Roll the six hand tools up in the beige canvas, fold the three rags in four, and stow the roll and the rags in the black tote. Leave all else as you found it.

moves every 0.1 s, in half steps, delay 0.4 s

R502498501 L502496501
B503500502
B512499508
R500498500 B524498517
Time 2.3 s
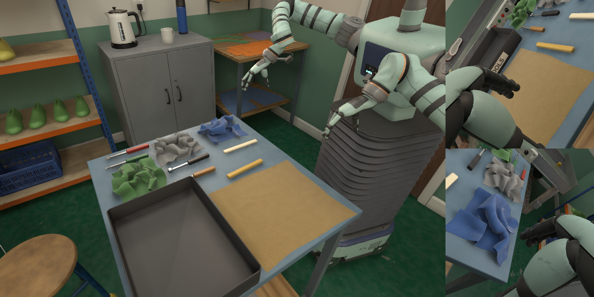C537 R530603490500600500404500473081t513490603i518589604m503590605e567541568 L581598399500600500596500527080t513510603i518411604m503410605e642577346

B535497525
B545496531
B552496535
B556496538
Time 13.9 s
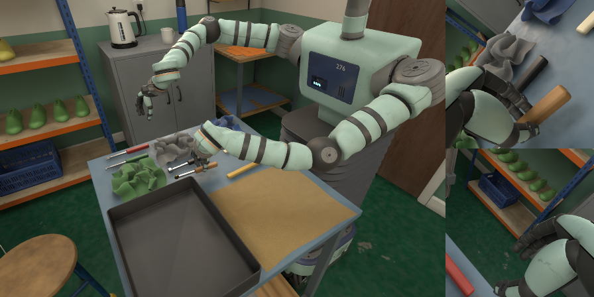C537 R425609446484597482427500568038t513514605i518564605m503564605e484550502 L480632403500600500553500415011t512474604i518452605m503450605e563599370

L553488498502466501500
L547492489500466500500
L541494483501468498500
R503496499 L534496479501468498500
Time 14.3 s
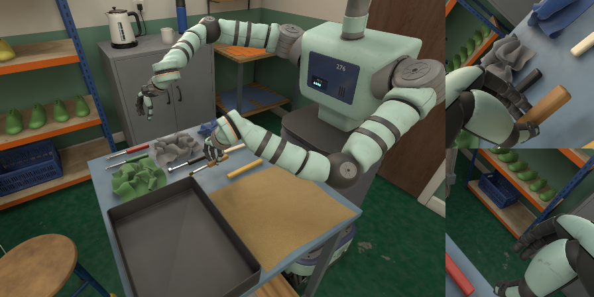C537 R425609446484597482427500568038t513514605i518564605m503564605e484550502 L492628405500600500570500429011t512474604i518452605m503450605e573605360

L533498478500466500500
L532500475500466500500
L532500475501468498500
L534498476501468498500e528512494
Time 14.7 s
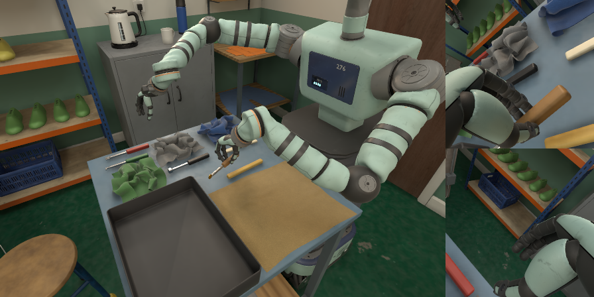C537 R425609446484597482427500568038t513514605i518564605m503564605e484550502 L501627402500600500584500446011t512474604i518452605m503450605e580607356

L533496478500468500500
L531498477498468499500
L532500475498466499500t504481493i498514494
L532498475500466500500
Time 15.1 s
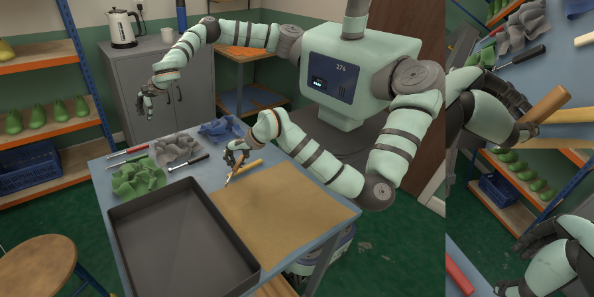C537 R425609446484597482427500568038t513514605i518564605m503564605e484550502 L508627397500600501595500469011t512474604i518452605m503450605e587610352

L533498478500468500500
L533498478500468500500
L532500475498466499500
L531498477498466499500
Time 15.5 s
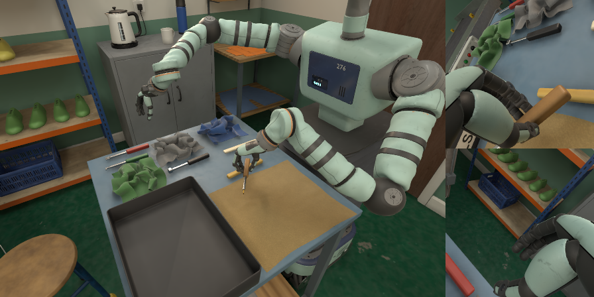C537 R425609446484597482427500568038t513514605i518564605m503564605e484550502 L514627392500600500600500494011t512474604i518452605m503450605e593612351

L531498477500468500500
L531498477500468500500t502481494
L533498478501468498500
L530500479500470500500
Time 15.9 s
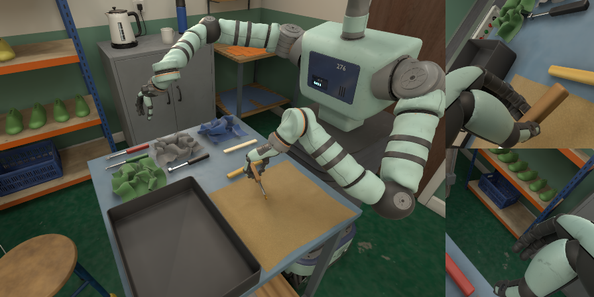C537 R425609446484597482427500568038t513514605i518564605m503564605e484550502 L521627387499600500598501520010t513474604i517451605m503451605e598614350

L527506479498472499500
L522514483498482499500
L516524486498492499500t501481493
L509524489
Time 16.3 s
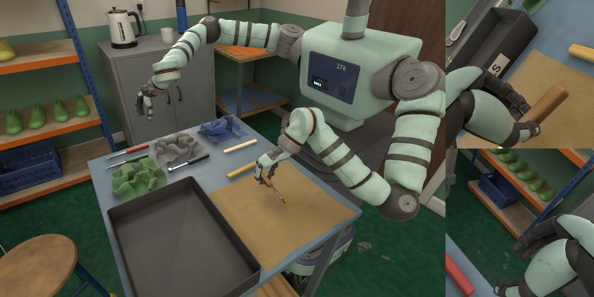C537 R425609446484597482427500568038t513514605i518564605m503564605e484550502 L528628381500600501590500544011t513474604i517451605m503451605e602616351

L507518493
hold
hold
hold
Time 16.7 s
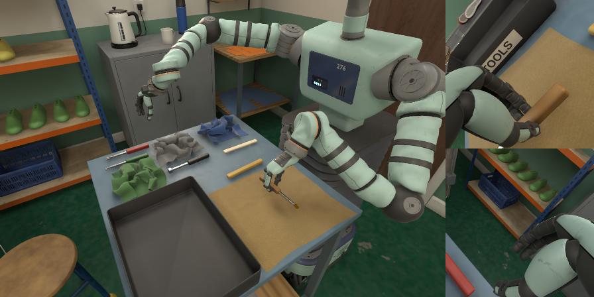C537 R425609446484597482427500568038t513514605i518564605m503564605e484550502 L532631377500600500583500556011t513474605i517451605m503451605e607619351

hold
hold
L501498503
hold
hold
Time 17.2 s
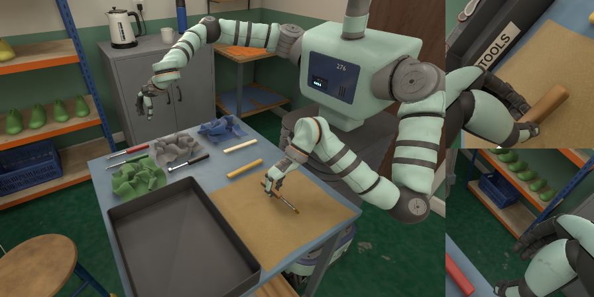C537 R425609446484597482427500568038t513514605i518564605m503564605e484550502 L533634376500600499583500556011t512474604i517451605m503451605e610619351

hold
L500504500
L498512499502502501500
L499516497502504501500
L501514498500504500500
hold
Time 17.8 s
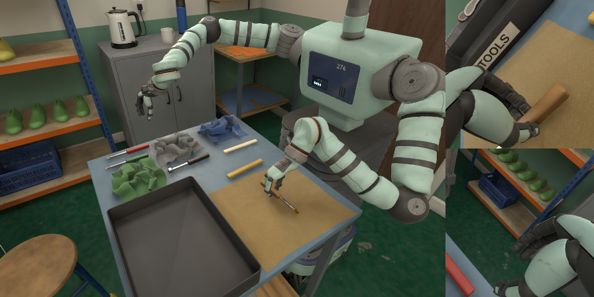C537 R425609446484597482427500568038t513514605i518564605m503564605e484550502 L533634377500600499583500556011t512474604i517451605m503451605e609619351

L502500501
hold
hold
Lt500485495i500511496m500504498
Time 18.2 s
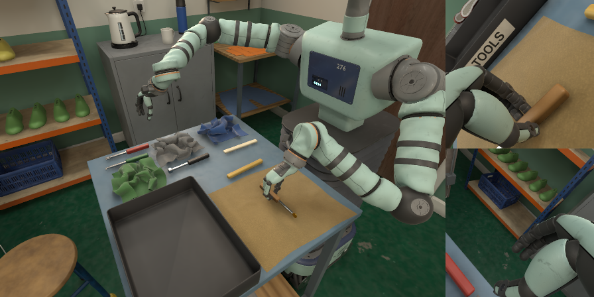C537 R425609446484597482427500568038t513514605i518564605m503564605e484550502 L532638376500600500584500554011t512474604i517451605m503451605e611619350

Lt500495499i500504499m500501500
Lt500501500i500499500m500499500
Li500499500m500499500
Lt501501500i500498500m500498500
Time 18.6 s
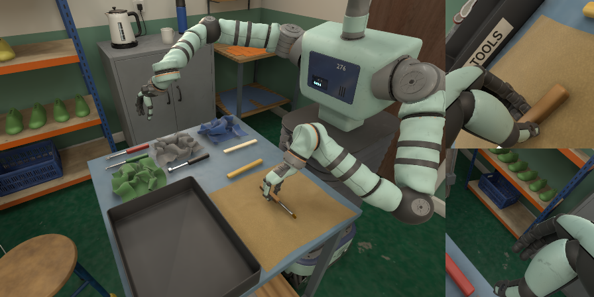C537 R425609446483597482427500568038t513514605i518564605m503564605e484550502 L532638376500600500584500554011t512474604i517451605m503451605e611619350

Lt501502500i500498500m500498500
Lt500505500i500493500m500494500
Lt500510500i500488500m500489500
Lt500507500
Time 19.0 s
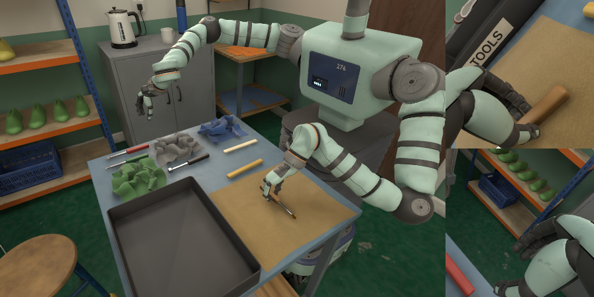C537 R425609446484597482427500568038t513514605i518564605m503564605e484550502 L532638376500600500584500554014t512476605i517450606m503449605e611619350

Li501494500
Lm500497500
hold
hold
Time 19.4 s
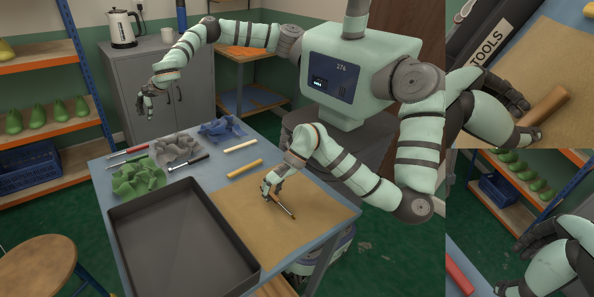C537 R425609446483597482427500568038t513514605i518564605m503564605e484550502 L532638376500600500584500554026t512481605i517443606m503443605e611619350

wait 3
L502488501
L502476501
L502464501500502500500
L498458503500504500500
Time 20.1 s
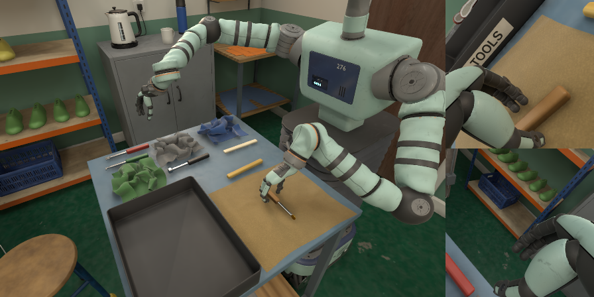C537 R425609446484597482427500568038t513514605i518564605m503564605e484550502 L532638376500600500584500554036t512485605i518437606m503436605e611619350

L489460510500510500500
L482468517500518500500
L472478525500526500500
L464488531500532500500
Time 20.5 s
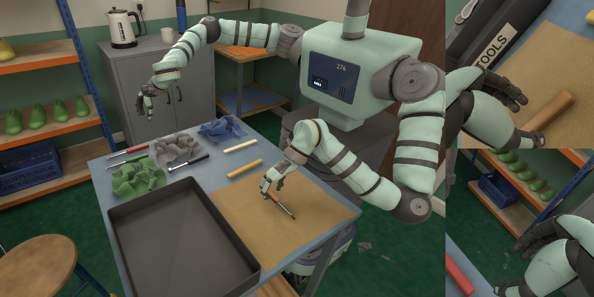C537 R425609446483597482427500568038t513514605i518564605m503564605e484550502 L532634376500600500584500554036t512485605i518437606m503436605e610618350

L462492533500534500500
L462492533499534502500
L462490533501532503500
L462492533502532501500
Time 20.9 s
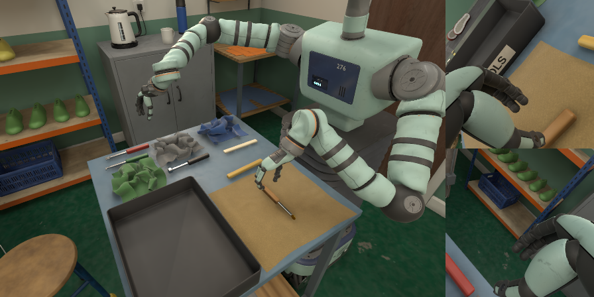C537 R425609446483597483427500568038t513514605i518564605m503564605e484550502 L528627380500600500591500542036t512485605i518437606m503436605e603615349

L462492533502534501500
L462492533500534500500
L462492533500534500500
L462492530501532503500
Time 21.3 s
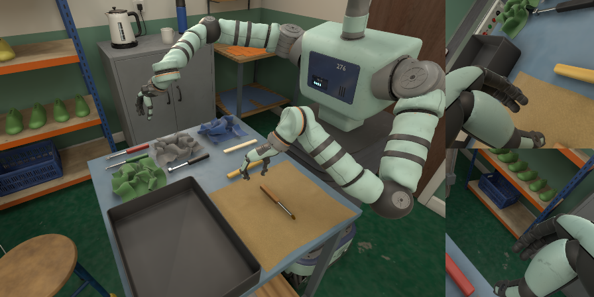C537 R425609446483597483427500568038t513514605i518564605m503564605e484550502 L519626387500600500598500518036t512485605i518437606m503436605e596613350

L462492533502532501500
L462492533502532501500
L461494532502534501500
L459496531499534502500
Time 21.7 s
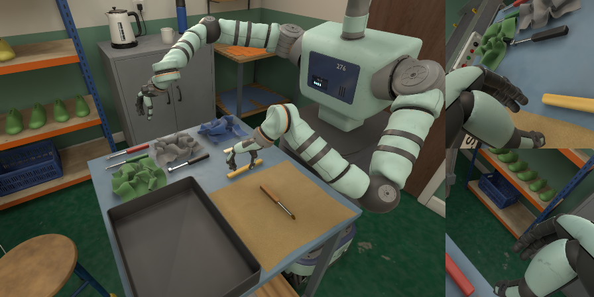C537 R425609446483597483427500568038t513514605i518564605m503564605e484550502 L510625394501600499600499492036t512485605i518437606m503436605e588610352

L457496530499532502500
L455498530502532501500
L453500529502534501500
L451502528501534503500
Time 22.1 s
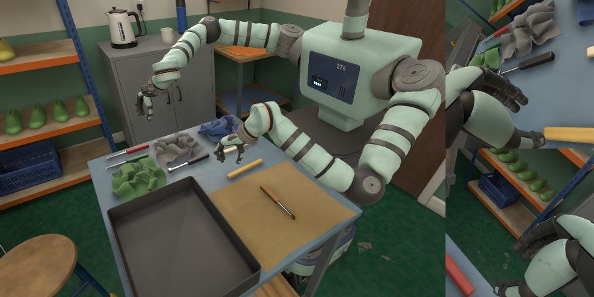C537 R425609446483597482427500568038t513514605i518564605m503564605e484550502 L501625401501600500594500467036t512485605i518437606m503436605e580606356

L451502528499532502500
L452500527499532502500
L452500527501532503500
L456502524501528503500
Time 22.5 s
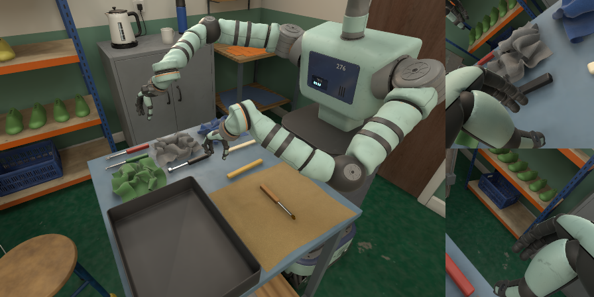C537 R425609446483597482427500568038t513514605i518564605m503564605e484550502 L490625408501600500583499444036t512485605i518437606m503436605e570602362

L466504524499522502500
L476506520499516502500
L486508515500508500500
L495508511
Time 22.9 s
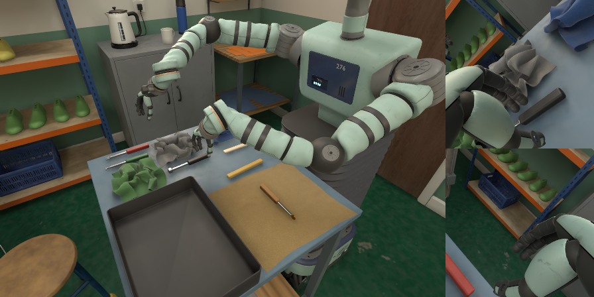C537 R425609446484597482427500568038t513514605i518564605m503564605e484550502 L477626415500600500564500423036t512485605i518437606m503436605e558593376

L501502506499500502500
L503498502
hold
hold
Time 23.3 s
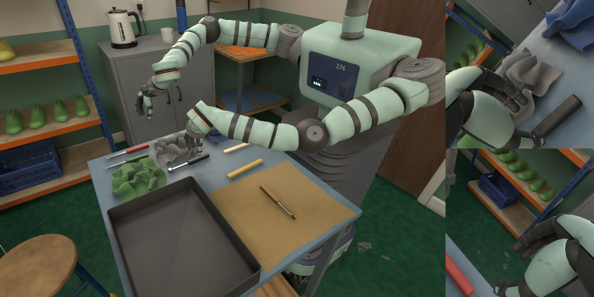C537 R425609446484597482427500568038t513514605i518564605m503564605e484550502 L472628419501600500556500417036t512485605i518437606m503436605e554589383

hold
hold
L506496499
L507496497
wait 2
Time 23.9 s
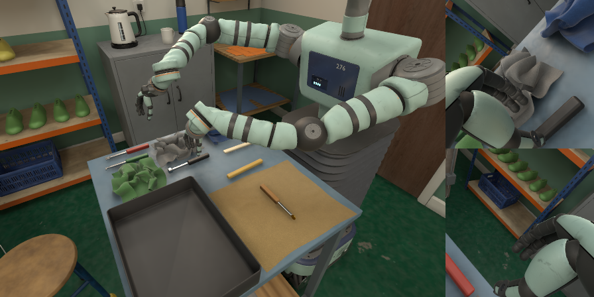C537 R425609446484597482427500568038t513514605i518564605m503564605e484550502 L471629420500600500556500417036t512485605i518437606m503436605e553589384

hold
L503502499
L504510500
L504518500
L504524498
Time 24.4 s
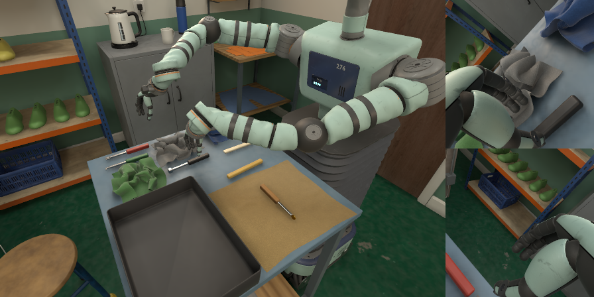C537 R425609446484597482427500568038t513514605i518564605m503564605e484550502 L471629419500600500556500417036t512485605i518437606m503436605e554589383

L504526498
L506526499
L504518500
L504510500e496494502
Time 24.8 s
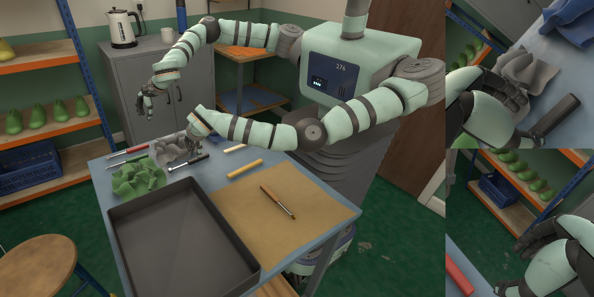C537 R425609446484597482427500568038t513514605i518564605m503564605e484550502 L471632420500600500556500417036t512485605i518437606m503436605e554590384

L504502500
hold
hold
Lt500494500i500507500m500505500
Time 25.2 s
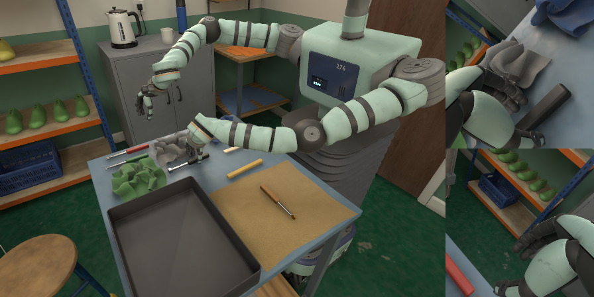C537 R425609446484597482427500568038t513514605i518564605m503564605e484550502 L471638419500600500556500417036t512485605i518437606m503436605e554592386

L506498499
Lt500494500i500508499m500505500
Lt500494500i500508499m500505500
Lt500495500m500505500
Lt500495500i500505500m500505500
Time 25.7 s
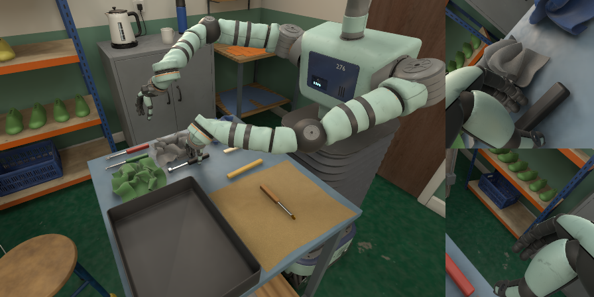C537 R425609446484597482427500568038t513514605i518564605m503564605e484550502 L471639419500600500556500417034t512484605i518438606m503437605e554591385

Lt500495500i500504500m500505500
Lt500499500i500499500m500505500
Li500499500m500505500
Lt500497499i500502500m500501500
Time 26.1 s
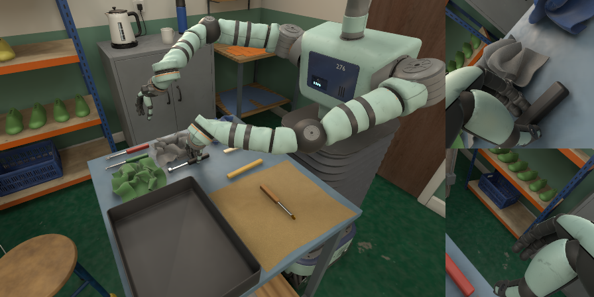C537 R425609446484597482427500568038t513514605i518564605m503564605e484550502 L471639419500600500556500417018t512477605i518448605m503444605e554591385

Lt501489497i500507498m501502498
Lt502482494i499511496m501504497
Lt502478492i499513495m501506497
hold
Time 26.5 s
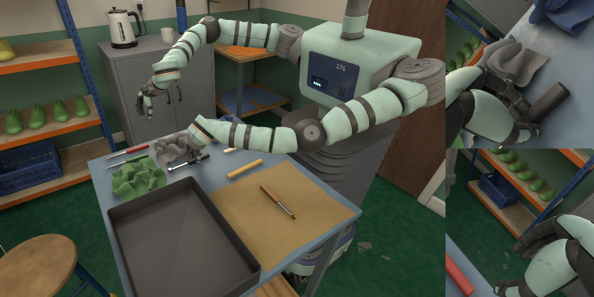C537 R425609446484597482427500568038t513514605i518564605m503564605e484550502 L471639419500600500556500417014t512476605i518448606m503449606e554591385

Lt502480493
hold
hold
L507486500
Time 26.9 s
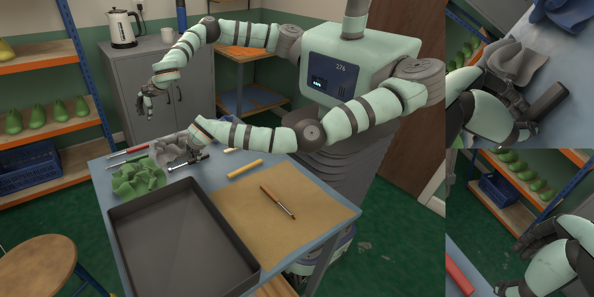C537 R425609446484597482427500568038t513514605i518564605m503564605e484550502 L471639419500600500556500417011t513473604i517450605m504449605e554591385

L511476498
L515468495
L519460496500498500500
L531460489500490500500
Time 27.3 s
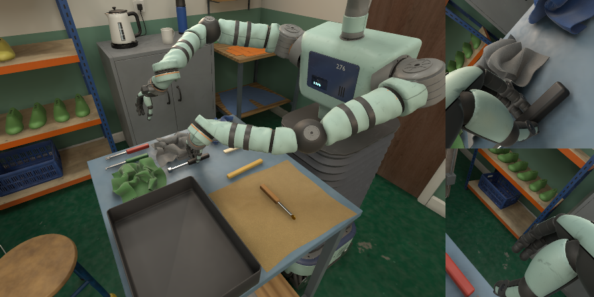C537 R425609446484597482427500568038t513514605i518564605m503564605e484550502 L471639419500600500556500417011t512473604i518450605m504449605e554591385

L542468482502482501500
L553476477502474501500
L559482474501470498500
L563484471501468498500
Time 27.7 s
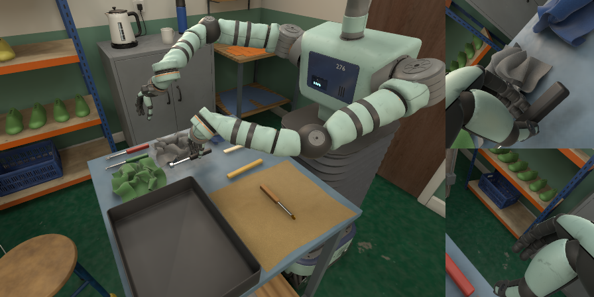C537 R425609446484597482427500568038t513514605i518564605m503564605e484550502 L474632419500600500558500418011t512473604i518450605m504449605e555592380

L560486472501468498500
L559488471501468498500
L557488470500468500500
L548490469500468500500
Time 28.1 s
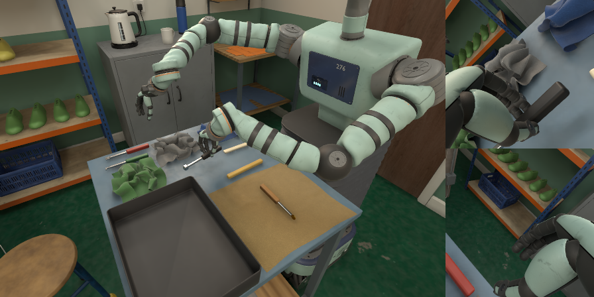C537 R425609446484597482427500568038t513514605i518564605m503564605e484550502 L486628413500600500573500432011t512473604i518450605m504449605e565598367

L540494466501468498500
L534496465501468498500
L529498466498468499500
L527498465498468499500
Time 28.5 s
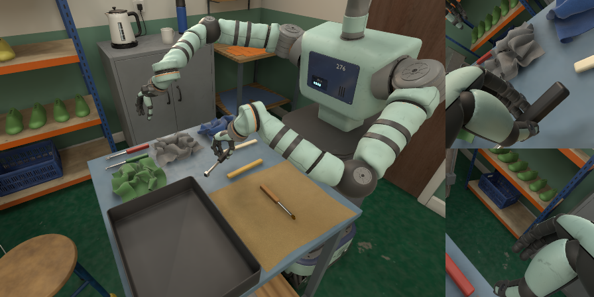C537 R425609446484597482427500568038t513514605i518564605m503564605e484550502 L498626407499600500587501451011t512473604i518450605m504449605e575602356

L527498465500468500500
L527498465500468500500
L527498465500468500500
L527498465500468500500
